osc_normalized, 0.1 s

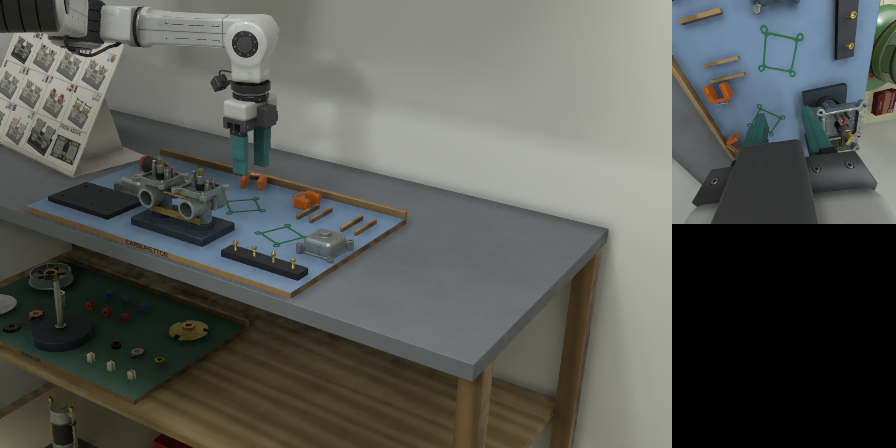R 709 -108 131, -1 0 -100, -100 4 1, 49. Base. Camera -581 -1080 705, 78 48 -39, 53 -85 2

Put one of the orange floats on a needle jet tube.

[0.142, -0.038, -0.047, 0.001, -0.010, -0.020, -0.26, 0.000, 0.000, 0.000]
